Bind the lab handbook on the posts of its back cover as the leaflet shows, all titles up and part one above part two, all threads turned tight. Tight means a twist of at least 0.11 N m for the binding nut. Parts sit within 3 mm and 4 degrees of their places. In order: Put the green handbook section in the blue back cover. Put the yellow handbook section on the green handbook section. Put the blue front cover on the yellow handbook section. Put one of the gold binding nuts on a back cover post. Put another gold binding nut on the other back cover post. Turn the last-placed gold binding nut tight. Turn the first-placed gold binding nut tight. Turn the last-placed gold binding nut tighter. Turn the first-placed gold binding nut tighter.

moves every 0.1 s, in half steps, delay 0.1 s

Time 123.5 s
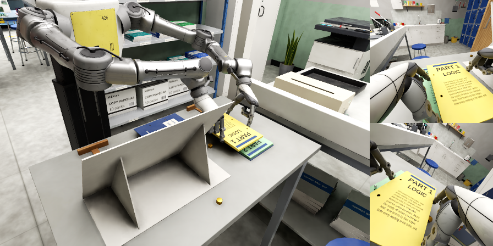C533 R534626428505600504559500419069t509491632i517606636m507547581r489543572e437559409 L564626453459585466432497573069t509509633i517394635m506453581r489457571e527575568

R517494486i504494501 L499496472
Ri504495501 L493494482
Ri504496501
Ri504497501
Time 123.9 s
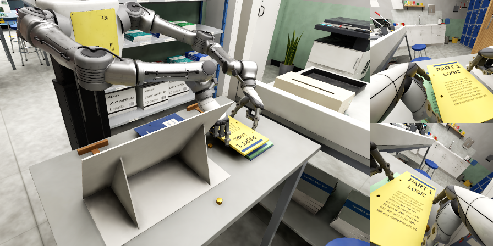C533 R536626424506600504559500419069t509491632i517605636m507547581r489543572e438559410 L566626450459585466432497573069t509508633i517394636m506453581r489457571e527576565

Li504508502
Ri504496501
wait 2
Ri504495502
hold
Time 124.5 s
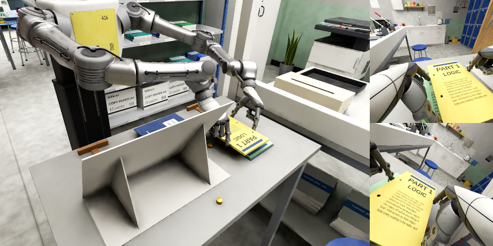C533 R536626424506600504559500419069t509491632i517606636m507547581r489543572e437559410 L566626450460585465432497573069t509508633i517394636m506453581r489457571e527576565

Ri504494502
Ri504494501
Ri504495501
Ri504496501
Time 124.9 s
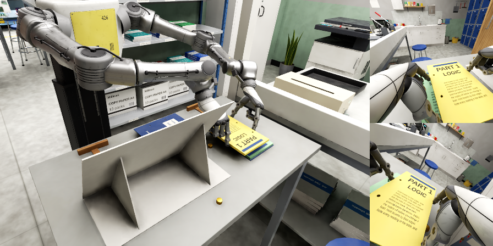C533 R536626424506600504559500419069t509491632i517606636m507547581r489543572e437559410 L566626450460585466432497573069t509508633i517394636m506453581r489457571e527576565

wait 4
Ri503495502 Li503508502
hold
Ri503494502
Ri503495501
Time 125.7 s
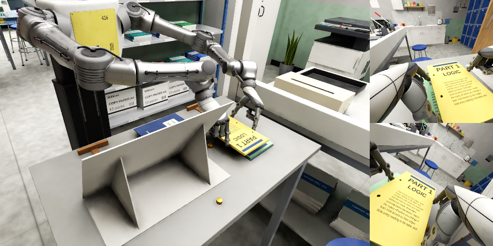C533 R536626424506600504559500419069t509491632i517606636m507547581r489543572e437559410 L566626450460585466432497573068t509509633i516395636m506453581r489457571e527576565

Ri503496501
Ri503498501
Ri503501500
Ri504503499 Li504507502
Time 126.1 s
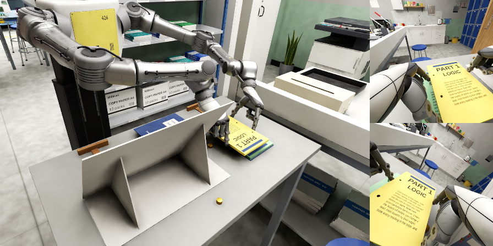C533 R536626424506600504559500419068t509491632i517604637m507547581r489543572e437559410 L566626450460585466432497573068t509509633i516395636m506453581r489457571e527576565

Ri504503499
Ri504505499
Ri504506499
Ri503506498
Ri503506498 Lt500497501
Ri503506498 Li504506502
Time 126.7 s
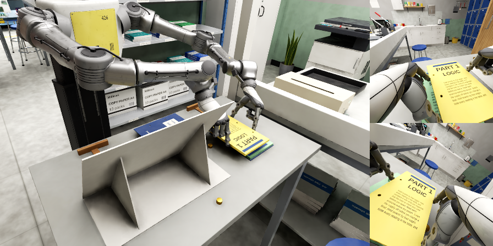C533 R536626424506600504559500419069t509493633i517608635m507547581r489543572e437559410 L566626450460585465432497573068t509508633i516394636m506453581r489457571e527576565

Ri503507498
Li505506501
Ri503504499 L485496492t500498500i505505501
Ri503502500 Li505503500
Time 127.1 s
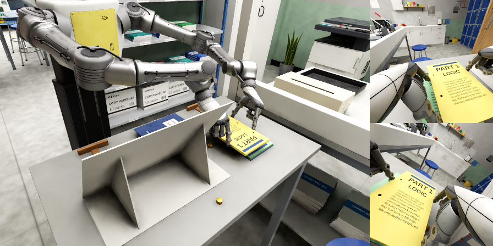C533 R536626425506600504559500420070t509493633i517611634m507547581r489543572e437559410 L566626450460585465432498573068t509508633i516396636m506453581r489457571e527576565

Ri503500500 Li505500500
Ri503499500 Li505498500
Ri503498500 Li505497499
Ri503498501 Li504496499
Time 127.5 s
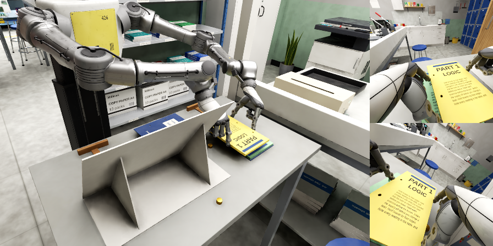C533 R536626424506600504559500419069t509493633i517610634m507547581r489543572e437559410 L566626450460585465432498573068t509508633i517395636m506453581r489457571e527576565

Ri502496502 Li504495499
Ri502495502 Li504494499
Ri502493502 Li504494498
Ri503493502 Li504494498
Ri503492502
